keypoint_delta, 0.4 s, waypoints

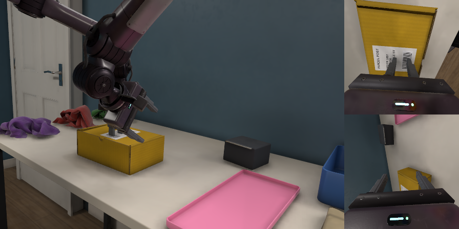R -60 162 686, 47 57 67, -33 82 -47, 80. L -170 230 843, 0 100 0, -58 1 -81, 28. Base. Camera 330, 1 19 98, 100 -6 0

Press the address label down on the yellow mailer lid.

R500500502 L500504501497499495502500502 B500500500
